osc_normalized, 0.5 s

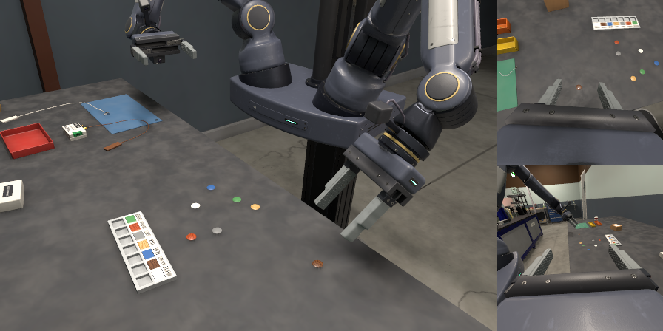R 412 -141 186, 28 96 -7, 96 -28 0, 110. L 536 430 93, 60 -29 -75, -44 -90 0, 70. Camera 972 663 461, -62 -59 -51, -70 72 2

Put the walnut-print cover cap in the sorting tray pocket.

[0.000, 0.000, 0.000, 0.000, 0.000, 0.000, -1.00, 0.040, -0.008, -0.066, 0.009, 0.019, -0.007, -0.27]
